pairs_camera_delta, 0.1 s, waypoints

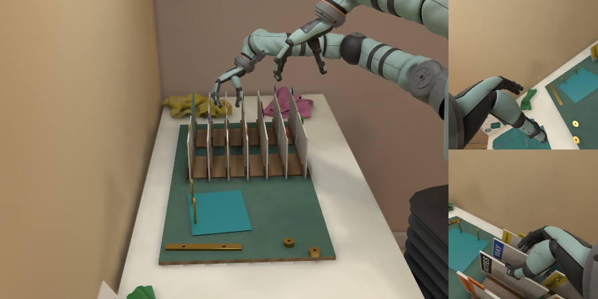R 10 -135 1601, 3 100 -3, -100 3 0, 38, tips 13 11 105, 20 62 106, 5 61 105. L 159 -160 1132, 3 90 44, 97 -13 19, 81, tips 13 10 103, 18 -89 104, 3 -90 105. Base. Camera 800, -3 -90 -44

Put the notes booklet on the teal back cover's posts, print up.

R: position x=+1 y=+14 z=+6 rotation rx=+2.2 ry=+0.1 rz=-0.3 grip=-14 thumb thumb_x=+0 thumb_y=+12 thumb_z=-2 index index_x=+0 index_y=-8 index_z=-2 middle middle_x=+0 middle_y=-7 middle_z=-2 | L: position x=+0 y=+1 z=+0
